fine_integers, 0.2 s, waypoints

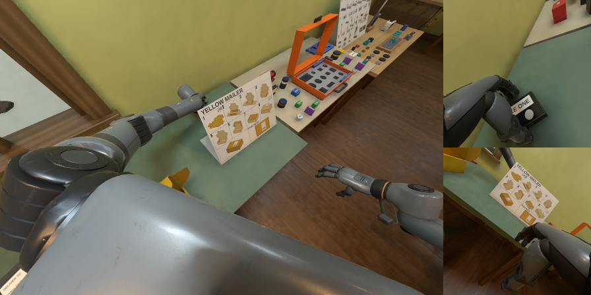R 428 -323 103, 9 12 -99, 50 85 15, 82, tips 17 -2 124, 28 96 124, 6 96 124, -17 96 121. L 699 380 18, 2 -7 -100, -97 -23 0, 82, tips 17 3 123, 28 -96 125, 6 -96 125, -17 -96 121. Base. Head 21 60. Camera 111 24 695, 46 18 -87, 36 -93 0
42838,-32321,10285,8119,29740,2203,8210,1677,-248,12359,2811,9626,12436,560,9598,12447,-1701,9625,12129,69920,37970,1751,24253,-19217,925,8213,1670,267,12325,2807,-9593,12491,560,-9599,12456,-1699,-9593,12069,0,0,0,3682,10498

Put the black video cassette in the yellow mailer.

42879,-32295,10281,8151,29738,2200,8226,1722,-233,12381,2822,9609,12439,560,9614,12448,-1658,9646,12126,69886,37949,1706,24227,-19198,903,8233,1678,261,12327,2775,-9600,12491,560,-9593,12467,-1663,-9612,12067,5,0,3,3677,10497
